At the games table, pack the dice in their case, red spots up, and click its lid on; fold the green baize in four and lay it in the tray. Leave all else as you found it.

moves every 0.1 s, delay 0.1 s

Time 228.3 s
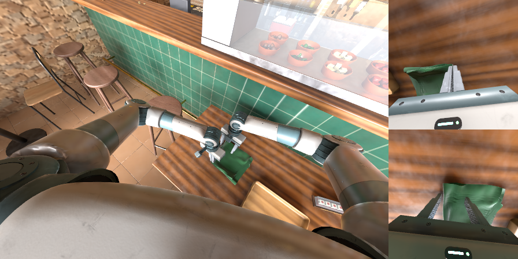C557 R550690335499600494570496429074e618604292 L526690315514599494431514571003e436608341

R504504494499500499500
R507504492497500498477 L500500499
R508504491 L502498497
R508504490497500498490 L504497495
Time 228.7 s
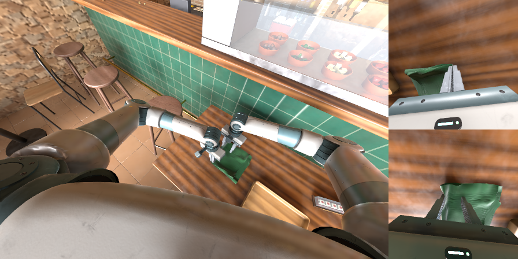C557 R551690335499600493570496429050e619604291 L527690315514599494431514571003e437609341

R510504489497500497490 L506496493
R509504489497500497490 L507496493
R510504489497500497490 L507496493
R510504489497501497490 L506496493
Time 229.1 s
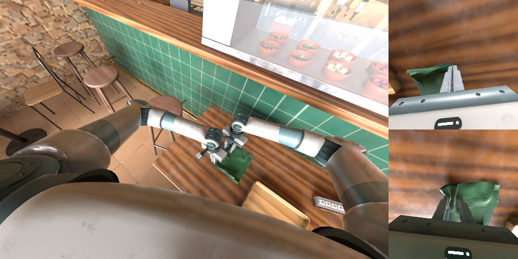C557 R553690332501600492571494429032e620604290 L529688313514599494431514571003e439609341

R510504489496501497490 L506497493
R509504489496501497490 L506497493
R507504491497500498500
L502498497
